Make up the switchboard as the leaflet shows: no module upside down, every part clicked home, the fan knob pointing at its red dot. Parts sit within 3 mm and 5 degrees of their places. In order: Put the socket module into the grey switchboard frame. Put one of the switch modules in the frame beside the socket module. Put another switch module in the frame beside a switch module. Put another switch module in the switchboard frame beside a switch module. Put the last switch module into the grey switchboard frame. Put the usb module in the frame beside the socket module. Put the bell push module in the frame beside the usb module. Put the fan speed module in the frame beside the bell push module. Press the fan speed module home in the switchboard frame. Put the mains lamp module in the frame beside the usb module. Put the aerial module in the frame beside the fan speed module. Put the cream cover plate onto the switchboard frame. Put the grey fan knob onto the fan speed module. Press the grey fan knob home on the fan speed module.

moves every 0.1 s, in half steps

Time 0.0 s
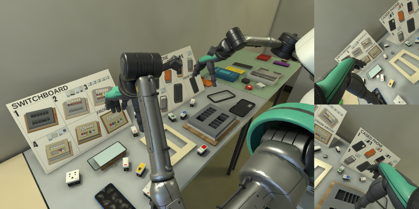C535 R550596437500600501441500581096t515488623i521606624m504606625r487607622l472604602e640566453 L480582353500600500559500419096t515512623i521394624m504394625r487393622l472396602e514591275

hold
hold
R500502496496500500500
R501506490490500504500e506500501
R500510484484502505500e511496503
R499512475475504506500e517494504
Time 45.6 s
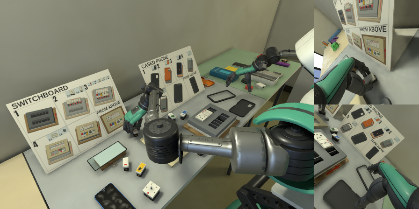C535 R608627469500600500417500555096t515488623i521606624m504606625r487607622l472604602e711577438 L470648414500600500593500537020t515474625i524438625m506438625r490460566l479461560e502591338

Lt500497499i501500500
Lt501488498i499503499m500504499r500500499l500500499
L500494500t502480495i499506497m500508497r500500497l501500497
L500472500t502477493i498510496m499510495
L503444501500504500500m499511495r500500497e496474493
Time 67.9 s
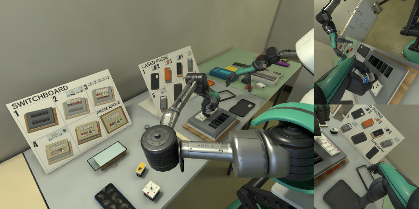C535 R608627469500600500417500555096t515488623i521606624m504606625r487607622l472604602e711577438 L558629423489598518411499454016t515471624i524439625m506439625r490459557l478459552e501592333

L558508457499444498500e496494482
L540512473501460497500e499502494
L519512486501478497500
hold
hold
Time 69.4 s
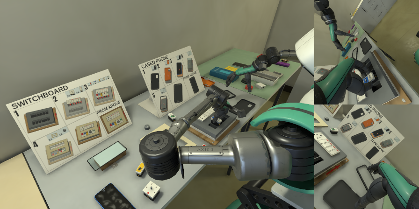C535 R608627469500600500417500555096t515488623i521606624m504606625r487607622l472604602e711577438 L567637417484597518429501430016t515471624i525439625m506439625r490458556l478458551e501594329

L499514498
Lt503479493r500499500
L500504500
L500502500
hold
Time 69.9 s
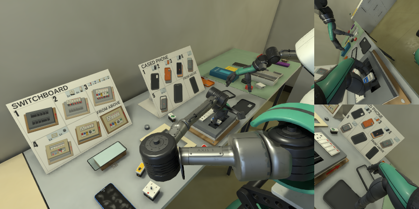C535 R608627469500600500417500555096t515488623i521606624m504606625r487607622l472604602e711577438 L567638417484597518429501430016t515471624i524439625m506439625r490457556l478458551e501595328

Lt502484496i498508498m499508497
L500504500t501495499i499503499m500503499
Lt500501500i500499500m500499500
Lt500501500
Lt500501500i501498500m500498500
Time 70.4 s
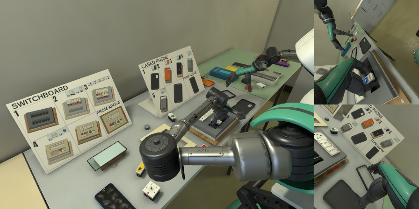C535 R608627469500600500417500555096t515488623i521606624m504606625r487607622l472604602e711577438 L567639417484597518429501430020t515473624i524438625m506438625r490457556l478458551e501595328

L498498501t500502500i500498500m500497500
L499494498t500505500i500493500m500492500r500501501l500501501
L500484500t500511500i500488500m500488500r500500503
L499476498497498499500t500515500i500483500m500484500r500501504l501502505
L492472495489498497500t500511500i499486500m500487500r500503504l500501503
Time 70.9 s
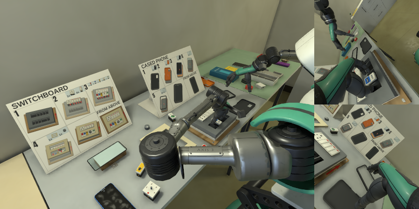C535 R608627469500600500417500555096t515488623i521606624m504606625r487607622l472604602e711577438 L567636417484597517429501430042t515483624i525426625m506425625r490458559l478459552e501594329

L484474489480498494500i499492500r500502506l501501506
L475480482475500490500l500501504
L470492478472500489500l501501504
L474502481476498491500r500500502l500500502
L483508487482498494500
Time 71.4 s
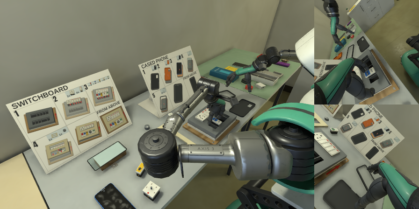C535 R608627469500600500417500555096t515488623i521606624m504606625r487607622l472604602e711577438 L561633411491600497429492430056t515489624i524418625m506417625r490460565l479461559e500591328

L491516494491500496500l500500501
L498520497
L501524497
L502526499
L500528500i500499500
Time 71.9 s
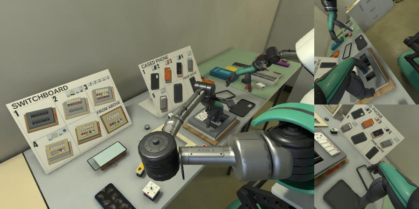C535 R608627469500600500417500555096t515488623i521606624m504606625r487607622l472604602e711577438 L560637411494600494429491430055t515489624i524419625m506418625r490460566l479461560e500593327

L499532498
hold
L498520497i500497501
Lm500497502
Li500496501
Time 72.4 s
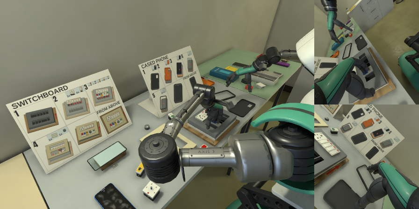C535 R608627469500600500417500555096t515488623i521606624m504606625r487607622l472604602e711577438 L561638411495600495429493430054t515489624i524420625m506420625r490460566l479461560e500594326

L496516498t500497500i500501501m500501501e500494504
L491498496495494503500t500496500
L477480493495486503500t501489499i500505500m500504500r500500499l500500498
L438474487498466504500t501483498i499510499m500509499r500500497l501500497
L402476478501444502500t501479496i499512498m500511497
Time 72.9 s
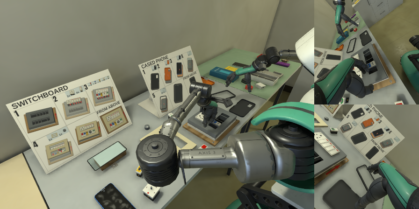C535 R608627470500600500417500555096t515488623i521606624m504606625r487607622l472604602e711577438 L552635409495600492442491419035t516476623i523426625m506425625r490460564l479461558e499590322

L384488468502432499500t499506500i500497500m500498500r500500502l500500501
L380494461502432499500t499513502r500500502
L383498454503432501500i501492501m500493502
L387500450503432501500t500506501r500500501l500500501
L390500443504432502500
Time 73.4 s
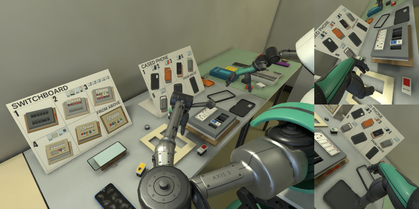C535 R608627470500600500417500555096t515488623i521606624m504606625r487607622l472604602e711577438 L521633398501600494501494400048t515485625i524422625m506421625r490460566l478461559e503585295

L392500435504432502500
L398500429503432501500
L404500423501432502500
L408500418502430503500
L413502412502430503500e544482442
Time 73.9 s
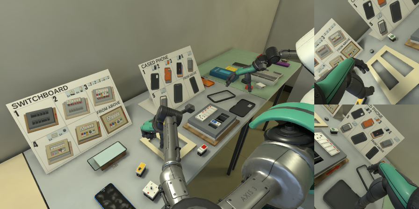C535 R608627469500600500417500555096t515488623i521606624m504606625r487607622l472604602e711577438 L495634378502600499560498420048t515485625i524422625m506421625r490460566l479461560e513577275

L419510406500432504500e542488453
L427518408500434504500
L448530431499448503500
L472540458498464501500
L490528483498482501500
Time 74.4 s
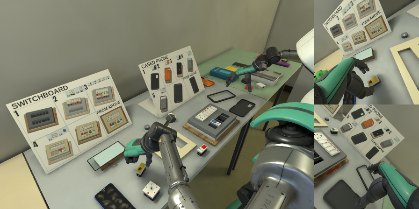C535 R608627469500600500417500555096t515488623i521606624m504606625r487607622l472604602e711576438 L481640361501600500589500455048t515485625i524422625m506422625r490460566l479461560e521574267

hold
hold
hold
hold
L500514500t500496500i500503500m500503500
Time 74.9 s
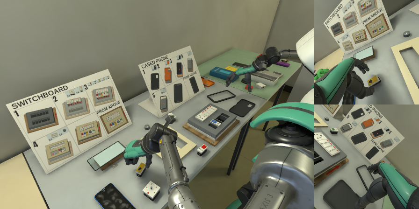C535 R608627469500600500417500555096t515488623i521606624m504606625r487607622l472604602e711576438 L481641361500600500590500456048t515485625i524422625m506422625r490460566l479461560e521574267

L498526501t500494500i500505500m500505500
L500532500t500494500i500505500m500505500
L500530500t500495500i500505500m500505500
L500524500t500496500i500505500m500505500
L500516500t500496500i500505500m500505500
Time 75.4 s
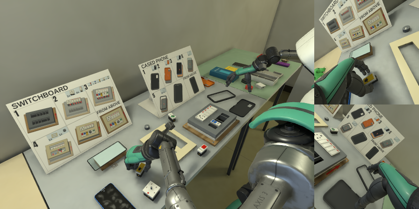C535 R608627469500600500417500555096t515488623i521606624m504606625r487607622l472604602e711576438 L481648361500600500590500456032t515477625i524430625m506429625r490460566l479461560e519575268

L500506500t500496500i500505500m500505500
Lt500495500i500505500m500505500
Lt500495500i500505500m500505500
Lt500495500i500505500m500505500
Lt500495500i500505500m500505500
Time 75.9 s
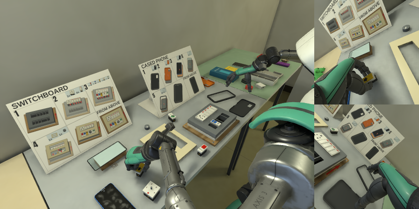C535 R608627469500600500417500555096t515488623i521606624m504606625r487607622l472604602e711576438 L481649361500600500590500456019t515471625i524437626m506437626r490460566l479461560e519575269

Lt500499500i500501500m500501500
Lt500491497i499504498m500503498r500500499l500500499
Lt501483494i499507497m500507496r500500497l501500497
Lt502477492i498510497m499510496
Lt502479493m499510496r500500497
L500496500i498511497r500500497l501499497
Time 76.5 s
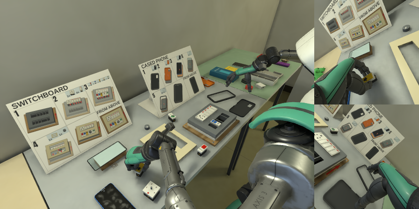C535 R608627469500600500417500555096t515488623i521606624m504606625r487607622l472604602e711576438 L481649361500600500590500456017t515469624i523437625m506437625r491460563l479461557e519575269

L500472500
L503446505500504500500r500500497
L516420523500522500500r500500497l500500498
L534412545500542500500
L556432572500556500500r499499497l500500498
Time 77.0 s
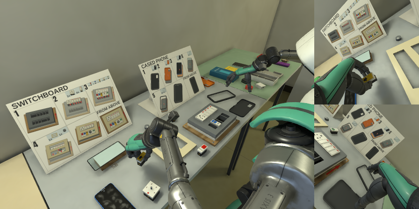C535 R608627469500600500417500555096t515488623i521606624m504606625r487607622l472604602e711576438 L485634365500600500582500443017t515469624i523437625m506437625r491460559l479460553e521574267

L574462591502560499500
L586486598502562499500
L592496596502564499500r500499499l500499499
L598500590502564499500
L601500584502562499500
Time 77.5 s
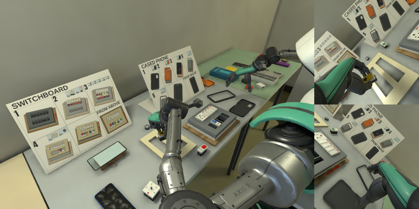C535 R608627469500600500417500555096t515488623i521606624m504606625r487607622l472604602e711576438 L507629389500600500539500408017t515469624i523437625m506437625r490459557l479459551e509579281

L605500579502562499500r500498499l500499499
L609500574502562499500e463524586
L613500569502562499500e469520594
L616498563500562500500e475522600
L620498558499562498500e481520608
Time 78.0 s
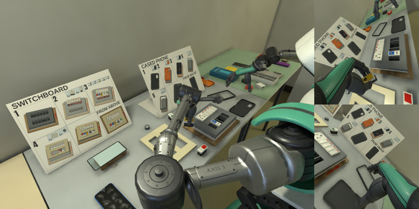C535 R608627469500600500417500555096t515488623i521606624m504606625r487607622l472604602e711577438 L536629408499600500483500401017t515469624i523437625m506437625r490457556l478458551e500586305

L621500552501562497500
L623502547502562499500
L620504539502560499500
L598510529502548499500
L567514518502534499500
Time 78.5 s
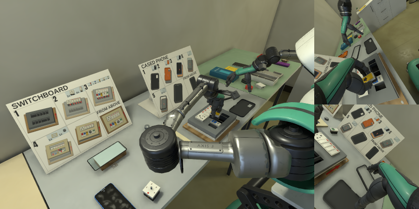C535 R608627470500600500417500555096t515488623i521606624m504606625r487607622l472604602e711577438 L566630419499600499435499424017t515469624i523437625m506437625r490457556l478458551e501592333

L533510508502518499500
L510504501
hold
hold
L500504500502502496500
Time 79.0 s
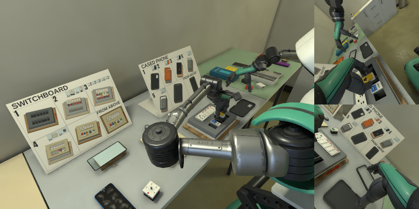C535 R608627469500600500417500555096t515488623i521606624m504606625r487607622l472604602e711577438 L570632420500600500429500429017t515469624i523437625m506437625r490457556l478458551e502593337

L497510499503504493500
L497516499501502494500
L500518500
L502518499
L502512499
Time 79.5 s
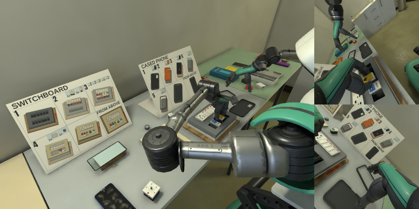C535 R608627469500600500417500555096t515488623i521606624m504606625r487607622l472604602e711577438 L570636420503600501428503431017t515469624i523437625m506437625r490457556l478458551e502596335

L500508500
L500506500
L500510500e500496500
L500514500
hold
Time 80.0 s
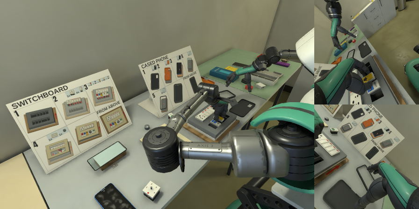C535 R608627469500600500417500555096t515488623i521606624m504606625r487607622l472604602e711576438 L570638420503600501428503431017t515469624i523437625m506437625r490457556l478458551e502596335

hold
hold
L500504500t501485495i499508497m500507497
Lt500495499i500503499m500503499
Lt500501500i500499500m500499500
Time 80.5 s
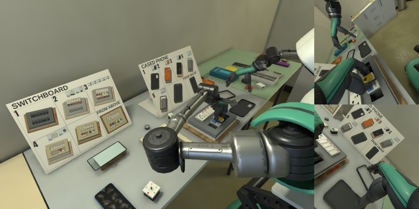C535 R608627469500600500417500555096t515488623i521606624m504606625r487607622l472604602e711577438 L570638421503600501428503431018t515470624i523437625m506437625r490457556l478458551e502596335

Lt500501500i500499500m500499500
L499502498t500502500i500498500m500498500
L501498497t500503500i500498500m500498500
L501486497t500507500i500494500m500494500r500501501l500501501
L498472497498500501500t500512500i500489500m500489500r500503503
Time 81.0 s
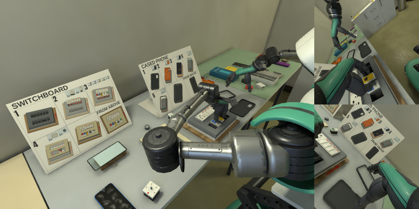C535 R608627470500600500417500555096t515488623i521606624m504606625r487607622l472604602e711577438 L570637420503600501428503431028t515475624i523432625m506432625r490458556l478459551e502596335

L485468488494500509500t500515500i500485500m500485500r500502506l500501504
L474472476489500513500t500512500i500488500m500488500r500501504l500501503
L472486473488500515500r500500503l501501506
L478502479490500511500r500500502
L488516488l501501504
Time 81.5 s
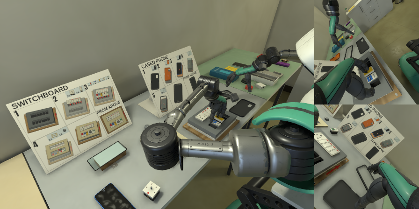C535 R608627469500600500417500555096t515488623i521606624m504606625r487607622l472604602e711577438 L564633415493600493428490431055t515488624i523418625m506418625r490460562l479460557e501591334

L498522497r500500502l500500502
L502524499r500500502
L500526500r500500502l500500501
L499528498r500500502
L498532497497500502500i500498500m501498501
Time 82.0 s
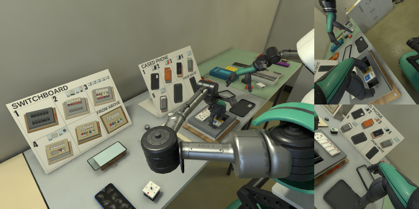C535 R608627469500600500417500555096t515488623i521606624m504606625r487607622l472604602e711576438 L565637415494600494428492431054t515489624i523420625m506420624r490460565l479461559e501593333

L498526497
Lm501497501
Li500497501m501496502
Li501496501
L495518496t500502500i501494501m501493502
L492500491t500507500i500487500m501486501
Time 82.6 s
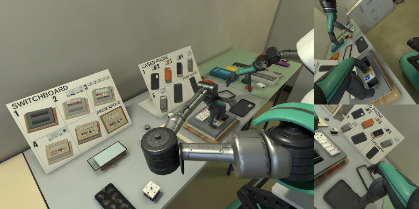C535 R608627469500600500417500555096t515488623i521606624m504606625r487607622l472604602e711577438 L564637415495600495428493431055t515489624i524419625m506419625r490460565l479461559e501594332

L480482479i500486500m500485501
L454476451498498501500m500487501e488476435
L426478421502494499500i499500500m500498500e489470382
L412490402502494499500i500504500m500504499e502472354
L408496399502494499500m500506499
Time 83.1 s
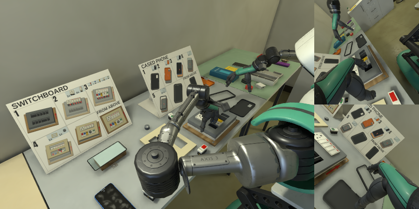C535 R608627469500600500417500555096t515488623i521606624m504606625r487607622l472604602e711577438 L550634400494600495430492429074t515496624i523408625m507406626r490460566l479461559e500588310

L407498402501494497500
L407500402501494497500
L407500402501494497500
L407500402501494497500
L405500403502494499500e565464411
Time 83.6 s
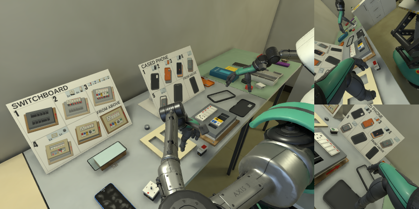C535 R608627469500600500417500555096t515488623i521606624m504606625r487607622l472604602e711576438 L526633375497600497434496425071t515496624i524410625m507410625r490460566l479461559e512578277

L404500401502494499500e564474425
L407500402501494497500
L407502402501494497500
L407510402502494499500
L410520407502494499500
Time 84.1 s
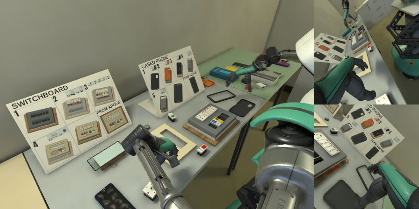C535 R608627469500600500417500555096t515488623i521606624m504606625r487607622l472604602e711577438 L502634349499600499438499421071t515496624i524410625m507410625r490460566l479461559e527572262

L434534430501494497500
L461540459
L482528483
L495510496
hold
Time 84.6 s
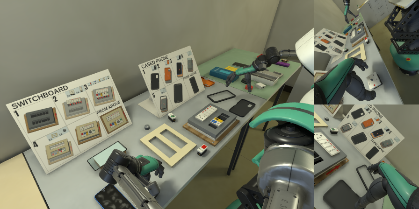C535 R608627469500600500417500555096t515488623i521606624m504606625r487607622l472604602e711577438 L492641339501600500440500420071t515496624i524410625m507410625r490460566l479461559e528572261

hold
L503512501t500496500i500504500m500503500
L504526502501502502500t500494500i500506500m500505500
L503532501t500494500i500506500m500505500
L500530500t500494500i500506500m500505500
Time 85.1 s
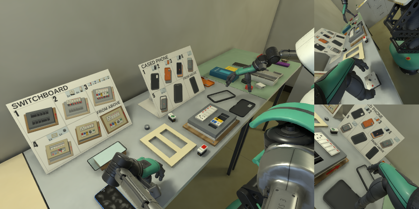C535 R608627469500600500417500555096t515488623i521606624m504606625r487607622l472604602e711577438 L493645340500600500440500420061t515491624i524415625m507414625r490460566l479461559e527572262

L502524499t500495500i500506500m500505500
L500514500t500496500i500505500m500505500
L500506500t500496500i500505500m500505500
Lt500496500i500505500m500505500
Lt500496500i500505500m500505500
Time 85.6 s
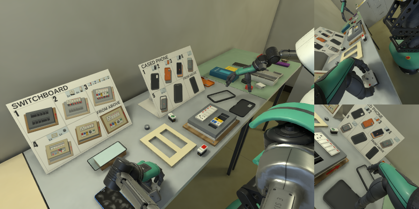C535 R608627469500600500417500555096t515488623i521606624m504606625r487607622l472604602e711577438 L493649340500600500440500420048t515485624i524423625m507421625r490460566l479461559e526572262

Lt500496500i500505500m500505500
Lt500496500i500504500m500505500
Lt500501500i500499500m500505500
Lt500497500i500501500m500501500
Lt501488498i499505499m500504498r500500499l500500498
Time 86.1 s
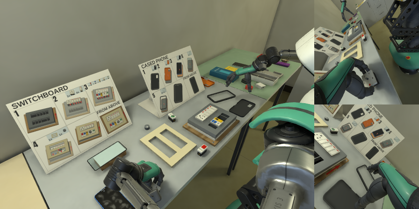C535 R608627469500600500417500555096t515488623i521606624m504606625r487607622l472604602e711577438 L493649340500600500440500420043t515484624i524425625m507426625r490460566l479461559e526572262

Lt502479496i499510498m499507497r500500497
Lt502478495i499511498m499509497l501500497
L500496500t501478496i499512498m499510498r500500497
L500474500r500500497l501499498
L504446502500502500500l501499498
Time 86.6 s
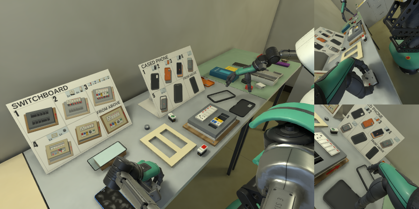C535 R608627469500600500417500555096t515488623i521606624m504606625r487607622l472604602e711577438 L493647340500600500440500420040t515481624i524427625m506426625r491460562l479461556e527572262

L519420519500518500500t502479495m500511497r500500497l500500498e500504500
L537410538499534498500l500500498e482512513
L559430565499544498500r499500497l500500498
L577462584499548498500
L589486591499552498500m500510497r500499498l500499498
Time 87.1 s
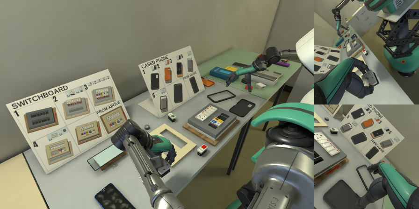C535 R608627469500600500417500555096t515488623i521606624m504606625r487607622l472604602e711577438 L504630352500600500419500441039t515481624i524427625m506427625r490460558l479460553e521575267

L591496592502552499500
L591498595502550499500
L590498593502550499500r499499499l500499499
L590500593501550497500
L590500593500552500500e451532638
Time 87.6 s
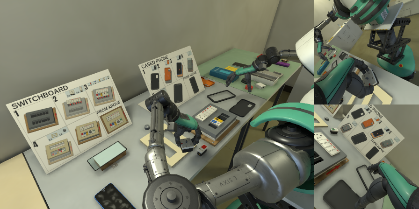C535 R608627469500600500417500555096t515488623i521606624m504606625r487607622l472604602e711577438 L528629376500600500401500484039t515481624i524427625m507426625r490459556l478458551e504584292

L590500593500550500500r500498499e465526650
L590498593502550499500e482522654
L591500592502550499500e500520662
L591500592502550499500e519516662
L591498595502550499500e537510660
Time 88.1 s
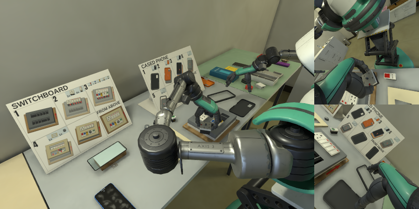C535 R608627469500600500417500555096t515488623i521606624m504606625r487607622l472604602e711577438 L551629400500600499404500529039t515481624i524427625m507426625r490457556l478458551e501589334

L590498593502550499500e555504654
L591502592503552501500e574500647
L588504589503550501500e587496634
L572510571502540499500e581496601
L548514548502528499500
